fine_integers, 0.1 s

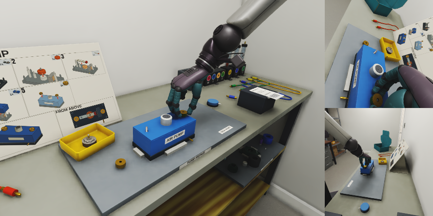R 516 154 97, 1 0 -100, 13 99 0, 21, tips 15 29 125, 24 64 126, 7 66 126, -10 40 66, -22 39 59. Camera 72 455 369, 80 -41 -45, -43 -90 5
51613,15440,9727,2017,31297,-44,2110,1475,2891,12498,2399,6450,12564,658,6552,12557,-978,4014,6567,-2166,3931,5927

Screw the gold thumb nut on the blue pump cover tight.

51842,15343,9737,1226,31389,-39,341,1458,3317,12491,2400,5858,12566,660,6135,12553,-983,4012,6558,-2142,3935,5895
